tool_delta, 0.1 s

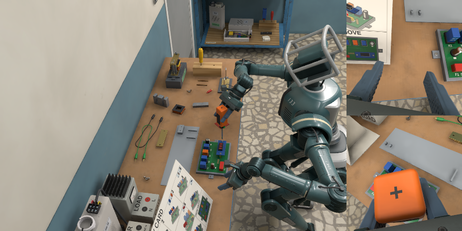R 105 1130 1206, -62 70 -36, -52 -1 86, 42. L 90 1224 895, -57 77 28, 44 0 90, 60. Base. Camera 1357, -7 67 74, 99 11 0

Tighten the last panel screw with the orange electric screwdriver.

R496500503500500500491 L500500500 B500500500
